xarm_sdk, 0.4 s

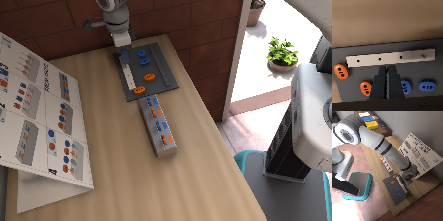R -96 -661 75, 0 -1 -100, -84 -54 1, 4. Base. Camera 542 -318 664, -60 -20 -78, -26 97 -5
arm.set_servo_cartesian([-95.6, -661.5, 74.9, 179.7, -0.3, -57.5])
arm.set_gripper_position(28)
base.move(0.0, 0.0, 0.0)

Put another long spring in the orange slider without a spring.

arm.set_servo_cartesian([-16.3, -603.3, 110.7, 180.3, -0.1, -57.6])
arm.set_gripper_position(0)
base.move(0.3, 0.0, 0.0)
